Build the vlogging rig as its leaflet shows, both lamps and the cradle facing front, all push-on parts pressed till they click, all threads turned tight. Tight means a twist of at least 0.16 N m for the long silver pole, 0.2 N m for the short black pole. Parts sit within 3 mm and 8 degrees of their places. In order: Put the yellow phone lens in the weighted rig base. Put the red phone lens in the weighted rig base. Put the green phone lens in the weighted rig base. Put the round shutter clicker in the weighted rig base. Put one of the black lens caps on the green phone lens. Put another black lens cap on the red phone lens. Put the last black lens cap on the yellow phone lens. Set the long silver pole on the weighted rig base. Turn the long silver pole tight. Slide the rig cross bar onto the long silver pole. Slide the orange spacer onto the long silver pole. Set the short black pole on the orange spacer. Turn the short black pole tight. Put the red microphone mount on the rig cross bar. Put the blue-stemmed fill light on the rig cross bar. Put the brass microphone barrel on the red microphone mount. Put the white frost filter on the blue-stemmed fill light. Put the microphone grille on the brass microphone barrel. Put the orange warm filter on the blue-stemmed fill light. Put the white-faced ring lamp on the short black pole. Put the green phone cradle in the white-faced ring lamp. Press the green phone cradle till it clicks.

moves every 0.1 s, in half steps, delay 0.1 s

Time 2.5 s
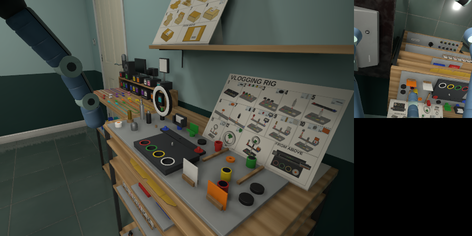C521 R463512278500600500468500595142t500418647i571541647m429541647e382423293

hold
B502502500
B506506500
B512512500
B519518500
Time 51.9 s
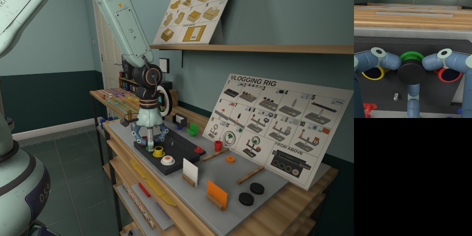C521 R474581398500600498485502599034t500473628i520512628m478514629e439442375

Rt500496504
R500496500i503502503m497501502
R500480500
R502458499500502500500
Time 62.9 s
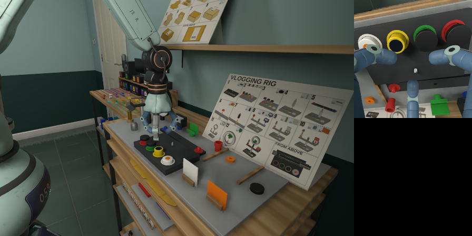C521 R487568392499600499501501600049t500468634i528516633m472516633e438439368

R583506438499482498500i501500500
R583510438499482498500
R586512438499484498500
R586514441500484500500
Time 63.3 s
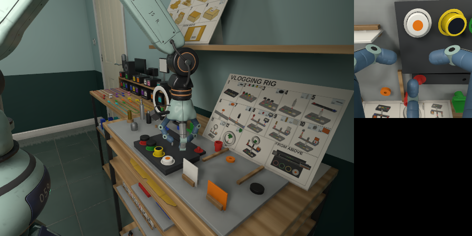C521 R505569379499600499488501599049t500468634i528516633m472516633e448445363

R584516442500484500500
R586518441499484498500
R586520444499484498500
R585522450499484498500
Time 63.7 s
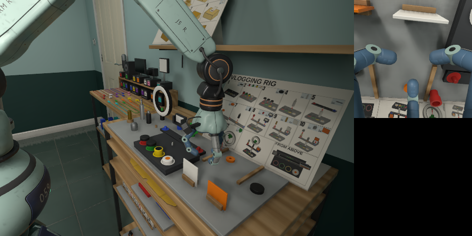C521 R524573366499600499476500597049t500468634i529516633m472516633e459457357

R586524451499486498500
R581526455500486497500
R575528460500488497500
R559524472499490498500
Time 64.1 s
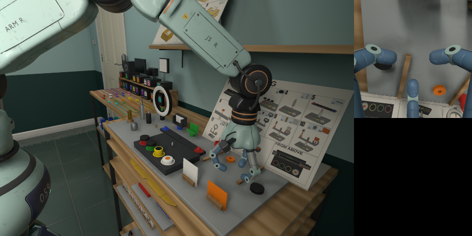C521 R542578355499600500465500594049t500468634i529516633m472516633e469473352

R543520484499492498500
R528514494
R518512497
R510506500
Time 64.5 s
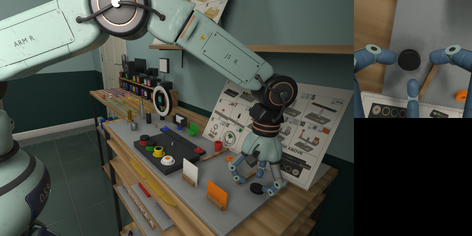C521 R551582352499600499461501592049t500468634i529516633m472516633e473482350

hold
hold
hold
R500512500503500500500
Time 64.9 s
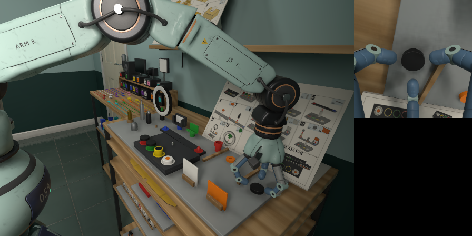C521 R552583352500600499461501592049t500468634i529516633m472516633e474482351

R500524500t500505499i495498499m504498499
R500524500
R500518500t500504499
R500510500i496497500m505497500
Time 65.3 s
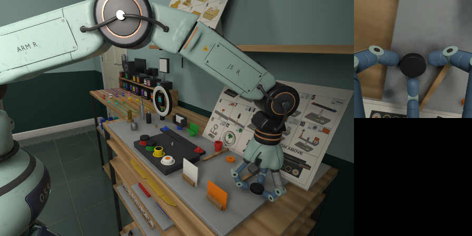C521 R552587352500600500461500592041t500472633i524514632m475514633e475485350

R500504500t500507500i496497500
Rt500506500m504497500
Ri496498500m504497500
Rt500498500i499500500m501500500
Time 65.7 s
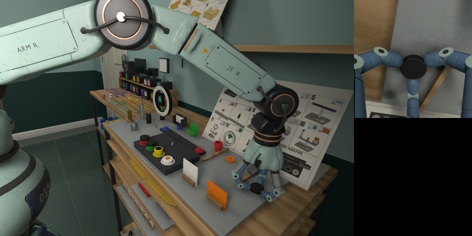C521 R552587352500600500461500592033t500476633i522512633m478512633e475485350

Rt500504497i491495495m509495495
Rt500511493i484491489m516491489
Rt500516490i479488484m521488484
R500498500i480489486m520489486
R498482501t500514492
